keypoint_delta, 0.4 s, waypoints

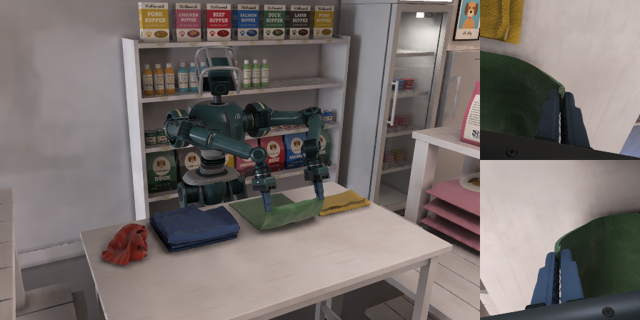R 113 707 1489, 17 93 -32, -42 36 83, 4. L 333 705 1595, 18 93 -32, 42 -37 -83, 4. Base. Camera 1723, 0 33 95, 100 -1 0

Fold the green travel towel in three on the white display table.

R478502540499501503503498495 L478503540500501501504498494 B500500500
